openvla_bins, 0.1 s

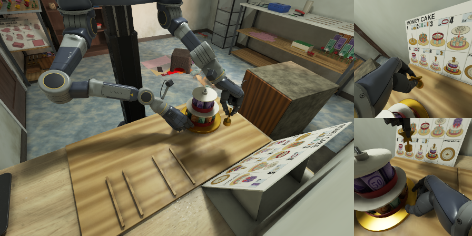R 49 19 803, 45 28 85, 66 54 -52, 28, tips 15 17 125, 15 76 126, 7 44 74, -10 40 66, -22 39 59. L 202 -21 653, 2 86 51, -99 -4 11, 0, tips 14 -40 123, 16 -54 124, 7 -45 63, -10 -42 56, -22 -42 51. Base. Camera 607, 5 -72 -69

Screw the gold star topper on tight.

128 128 128 128 128 128 73 128 128 128 128 128 128 128 128 128 128 128 128 128 128 128 126 121 127 127 138 137 0 128 128 128 128 128 128 128 128 128 128 128 128 128 128 128 128 128 128
